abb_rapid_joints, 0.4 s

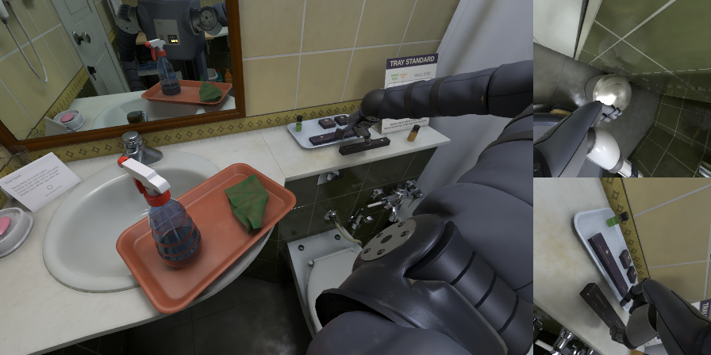R joints 25 114 -53 100 54 -44 39, 353 -728 866, -24 -48 -85, 90 -43 -2, 23, tips 15 21 124, 15 73 126, 6 43 74, -10 40 66, -21 39 60. L joints -37 39 -27 92 75 9 89, 260 243 483, 69 -70 -20, -22 -46 86, 96, tips 15 12 123, 21 -106 124, 4 -106 125, -13 -107 122, -28 -104 102. Torso joints 568. Base. Head -44 43. Camera 110 -57 1285, 53 -51 -68, -69 -72 0
T_ROB_R: MoveAbsJ [25.4,113.5,-53.4,99.8,53.9,-43.5,38.8], vmax, fine, tool0;
T_ROB_R: g_MoveTo 22.6;
T_ROB_R: Set_thumb [14.9,20.6,124.2];
T_ROB_R: Set_index [14.9,72.9,125.7];
T_ROB_R: Set_middle [6.1,43.5,74.3];
T_ROB_R: Set_ring [-9.9,40.1,66.0];
T_ROB_R: Set_little [-21.3,38.8,59.7];
T_ROB_L: MoveAbsJ [-36.7,38.8,-26.5,91.8,74.9,9.0,89.1], vmax, fine, tool0;
T_ROB_L: g_MoveTo 96.0;
T_ROB_L: Set_thumb [15.1,12.0,123.1];
T_ROB_L: Set_index [21.1,-105.7,124.2];
T_ROB_L: Set_middle [4.0,-106.2,125.3];
T_ROB_L: Set_ring [-12.5,-106.9,121.5];
T_ROB_L: Set_little [-28.1,-104.4,102.2];
Set_torso [568.3];
Set_base [0.0,0.0,0.0];
Set_head [-43.9,42.9];

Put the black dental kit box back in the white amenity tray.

T_ROB_R: MoveAbsJ [25.5,111.2,-56.6,98.5,49.3,-41.5,42.4], vmax, fine, tool0;
T_ROB_R: g_MoveTo 15.2;
T_ROB_R: Set_thumb [14.9,24.7,124.2];
T_ROB_R: Set_index [14.9,66.9,125.7];
T_ROB_R: Set_middle [6.1,43.7,74.6];
T_ROB_R: Set_ring [-9.9,40.0,66.4];
T_ROB_R: Set_little [-20.7,38.9,59.3];
Set_head [-43.7,42.8];
